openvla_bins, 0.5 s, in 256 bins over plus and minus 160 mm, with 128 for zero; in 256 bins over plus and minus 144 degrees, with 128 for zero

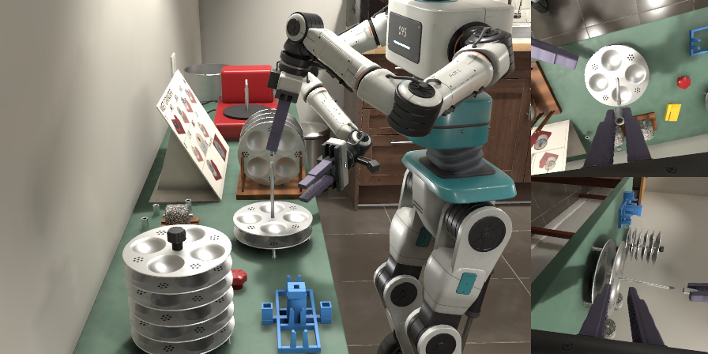R 97 34 1541, -59 47 -66, -12 -86 -50, 27. L 17 -74 1395, -25 89 38, -8 37 -92, 14. Base. Camera 1495, -2 -93 -38

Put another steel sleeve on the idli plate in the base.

128 128 128 128 128 128 54 128 134 130 128 128 128 0 128 128 128
